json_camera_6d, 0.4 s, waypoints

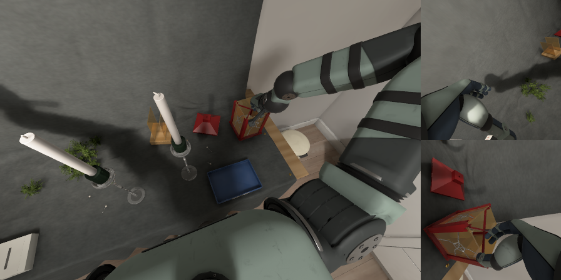R 200 -116 655, 32 38 87, -36 -80 49, 29, tips 13 18 105, 20 60 105, 5 59 105, -8 34 56. L -643 9 187, 0 51 86, 15 85 -51, 81, tips 13 10 103, 18 -89 104, 3 -90 105, -11 -90 102. Base. Head -20 59. Camera 686, 0 -51 -86
{"right": {"position": [0.200, -0.116, 0.655], "rotation": [-0.878, 0.464, 0.120, -0.355, -0.798, 0.487], "gripper": 0.029, "thumb": [0.013, 0.018, 0.105], "index": [0.020, 0.060, 0.105], "middle": [0.005, 0.059, 0.105], "ring": [-0.008, 0.034, 0.056]}, "left": {"position": [-0.643, 0.009, 0.187], "rotation": [0.988, -0.131, 0.078, 0.153, 0.847, -0.509], "gripper": 0.081, "thumb": [0.013, 0.010, 0.103], "index": [0.018, -0.089, 0.104], "middle": [0.003, -0.090, 0.105], "ring": [-0.011, -0.090, 0.102]}, "base": [0.000, 0.000, 0.000], "head": [-0.348, 1.030]}

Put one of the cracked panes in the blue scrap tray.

{"right": {"position": [0.201, -0.100, 0.680], "rotation": [-0.878, 0.464, 0.119, -0.355, -0.796, 0.490], "gripper": 0.014, "thumb": [0.013, 0.026, 0.105], "index": [0.020, 0.052, 0.105], "middle": [0.005, 0.051, 0.105], "ring": [-0.008, 0.034, 0.056]}, "left": {"position": [-0.643, 0.009, 0.187], "rotation": [0.988, -0.131, 0.077, 0.153, 0.847, -0.509], "gripper": 0.081, "thumb": [0.013, 0.010, 0.103], "index": [0.018, -0.089, 0.104], "middle": [0.003, -0.089, 0.105], "ring": [-0.011, -0.090, 0.102]}, "base": [0.000, 0.000, 0.000], "head": [-0.347, 1.030]}
